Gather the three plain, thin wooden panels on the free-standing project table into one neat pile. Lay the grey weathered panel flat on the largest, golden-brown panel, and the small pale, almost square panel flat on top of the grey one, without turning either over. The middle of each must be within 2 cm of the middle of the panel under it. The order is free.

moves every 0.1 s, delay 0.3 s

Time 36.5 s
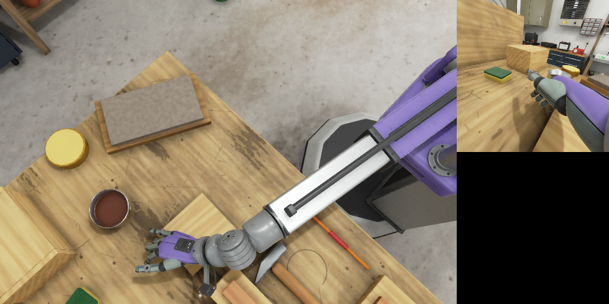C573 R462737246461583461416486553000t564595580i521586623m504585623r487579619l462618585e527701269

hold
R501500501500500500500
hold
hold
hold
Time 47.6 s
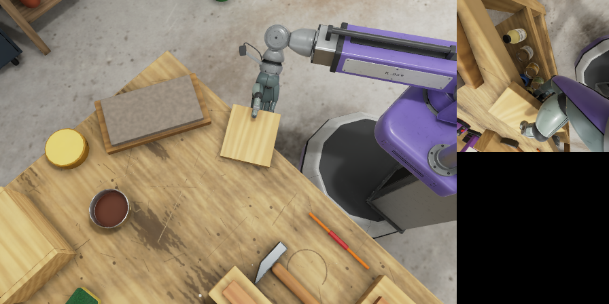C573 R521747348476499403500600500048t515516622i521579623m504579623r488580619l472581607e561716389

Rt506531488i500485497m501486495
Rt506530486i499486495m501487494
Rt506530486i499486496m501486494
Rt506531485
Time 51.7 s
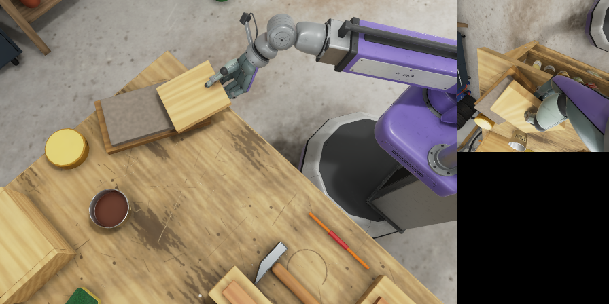C573 R490722363409515461515599504013t515537622i523565622m504565621r488568619l472576608e557690374

R500514501
R501508500
hold
hold
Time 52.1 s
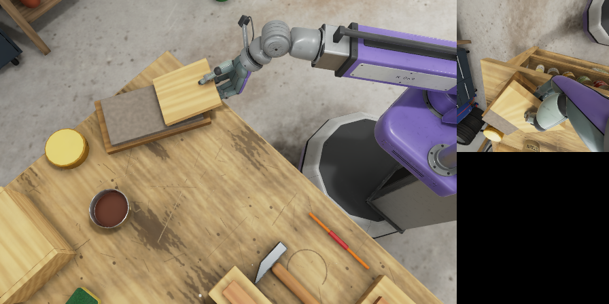C573 R487727365406517471517598505013t515537622i523565622m504565621r488568619l472576608e556693372

hold
R500501500501500497500t503517493i499493498m500494497
R499504500502500493500t499500500i500499500m500499500
R498505500503500490500t500499500i500501500m500501500r500501500l500501500
R498506499503500489500
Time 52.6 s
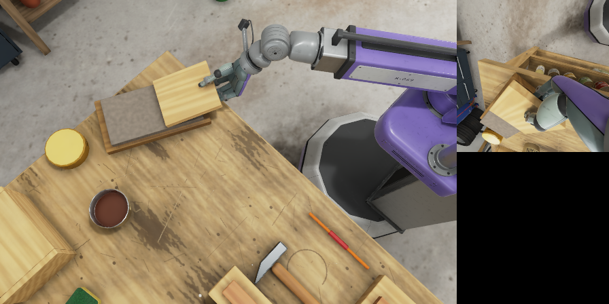C573 R487728365406518471517598505013t515537622i523565622m504565621r488568619l472576608e555694372

R497506499504500488500t500499500r500502500l500502500
R497506499504500489500i500500499m500500499r500502500l500502500
R497505500503500490500t500496499i500504500m500505500r500505500l500505499
R499505500502500491500t501490499i499509500m500510501r500507500l500508498
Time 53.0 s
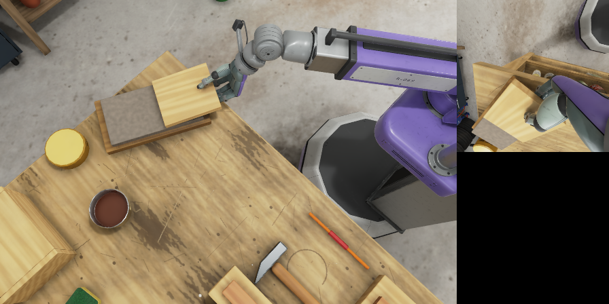C573 R486732364409531472530595509018t515534623i523567623m503567621r488569620l472577607e548691370

R504503501502499494500t501487499i499511501m500509502r500505500
R511500503t501489499i498510500r500501500l500505499
R518498506500498500500t500497500i498504500m501501501l500499500
R521498507500498500500i499498500r500498500l500497501
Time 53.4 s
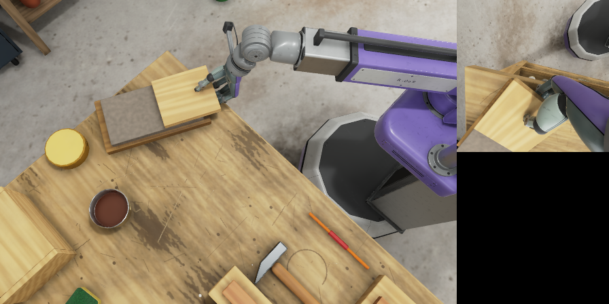C573 R485734364414544473542590513032t515527622i523574623m503573621r488575620l472583606e543690369

R521498507500498499500i500495500m500498500r500498500l500496501
R519497507501498497500i500495500m500498500l500497501
R512493504502499493500t500501500i500496500m500497500l500497501
R505488502504500490500i500497500l500497501
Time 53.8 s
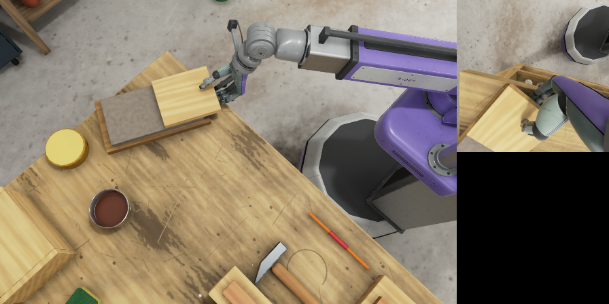C573 R492734366416545471543589515042t515521622i521579623m504576623r488575620l472584606e549690371

R500485500504500489500l500497501
R499486500503500491500l500497501
R500491500502500495500
R500496500l500497500
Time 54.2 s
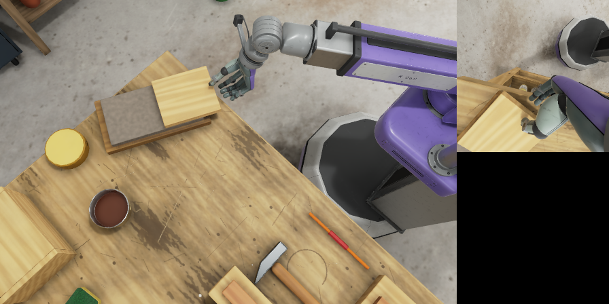C573 R496732368421555472551584518037t515522622i521574623m504573623r488573620l472580607e547684371

hold
Rl500498500
hold
R497499500
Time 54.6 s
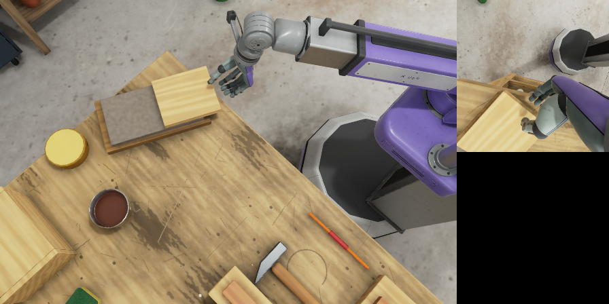C573 R496729368425560473557580520036t515522622i521573623m504573623r488573620l473577607e544681370

R491498498
R483498496
R478499494
R476499492
R476499491
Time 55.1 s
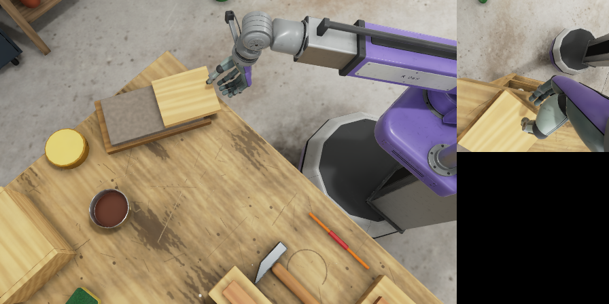C573 R493729367425560473557580520036t515522622i521573623m504573623r488573620l473575607e540681369

R475499492i500499500
R475499492
R476499492
R478498492
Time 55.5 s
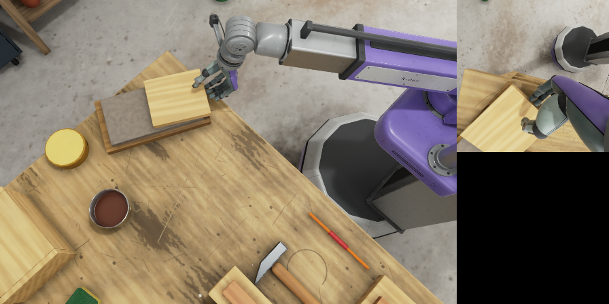C573 R483729364425560473557580520036t515522622i521574623m504573623r488573620l473575607e530681367

R480498493
R483498494
R487499496
R490499497
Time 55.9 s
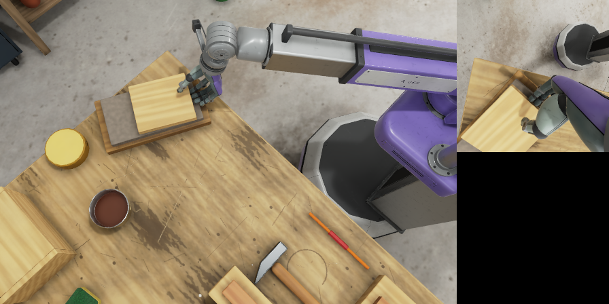C573 R474729361425560473557580520036t515522622i521573623m504573623r488573620l473575607e521680364

R494499498
hold
hold
Ri500499500
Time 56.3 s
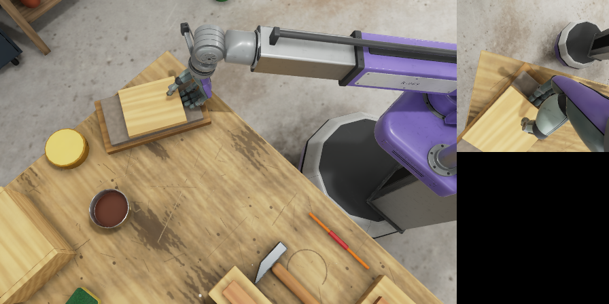C573 R469729359425560473557580520036t515522622i521573623m504573623r488573620l473575607e517680363

hold
R502498501t500498500i500501500m500502500r500502500l500502500
R509493503t500495500i500505500m500506500r500506500l500505499
R517486506t500491500i500509500m500509500r500509500l500508499
R524478508t500489500i500511500m500511500r500511500l500510498
R527473509t500488500i500512500m500511500r500511500l500509498
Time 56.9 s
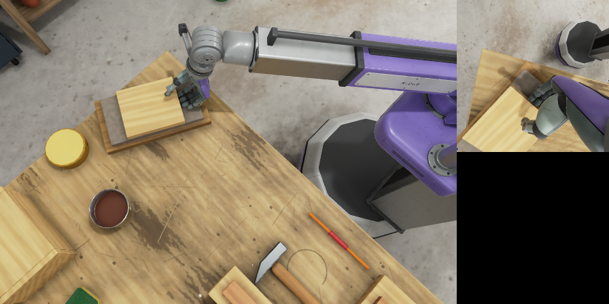C573 R468729359425560473557580520037t515521622i521573623m504574623r488574620l473576607e517679363

R528471509t500491500i500509499m500509500r500509500l500508498
R527471509
R525472508
R521475507
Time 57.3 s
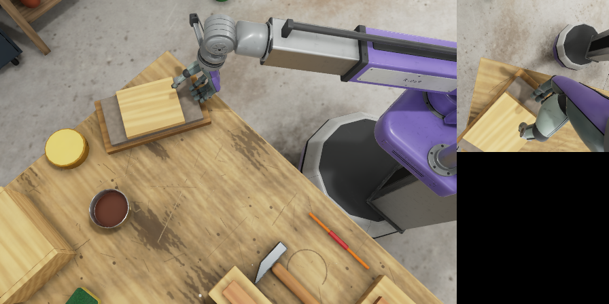C573 R476721361425560473556580520059t515511622i521585623m504585623r488585620l473586605e524674365

R517479506
R513483505
R508490503
R504496501
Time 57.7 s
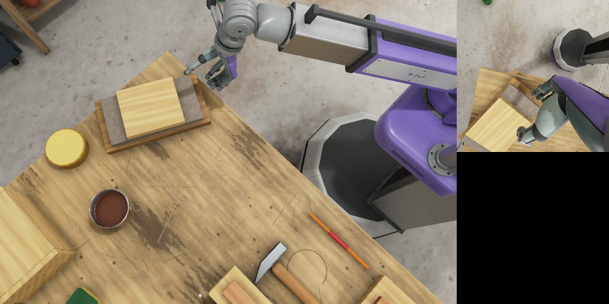C573 R487709365425560473557580520070t515506622i521590623m504590623r488591620l473591604e535664368

hold
hold
hold
hold
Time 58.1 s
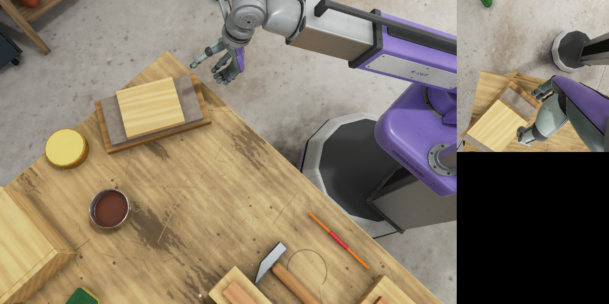C573 R489706366425560473557580520070t515505622i521590623m504590623r488591620l473591604e536662369

hold
hold
hold
hold
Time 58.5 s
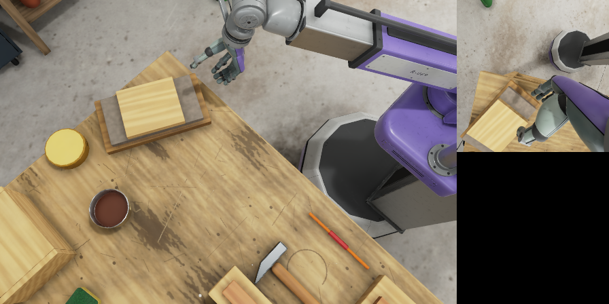C573 R489706366425560473557580520070t515505622i521590623m504590623r488591620l473591604e536662368

hold
hold
hold
hold
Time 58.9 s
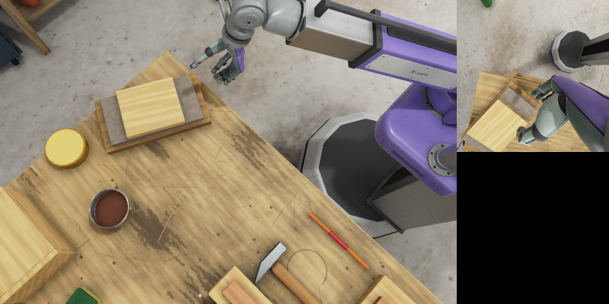C573 R489706366425560473557580520070t515505622i521590623m504590623r488591620l473591604e536662369

done
